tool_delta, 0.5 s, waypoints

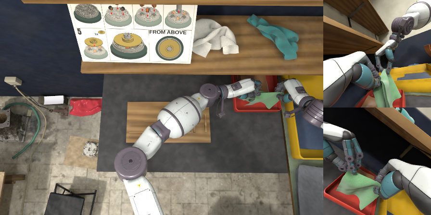R 557 1025 337, 0 99 12, -2 -12 99, 0, tips 23 51 152, 31 70 154, 6 69 153. L 445 1021 339, 75 66 1, -60 69 -41, 0, tips 18 -47 154, 27 -63 155, 6 -65 155. Base. Camera 1209, 0 97 26, 100 0 0

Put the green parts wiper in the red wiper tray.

R497588610502500502500t501516494i499488495m500495498 L374521561492505454500t506473490i501517494m501507496 B500500500
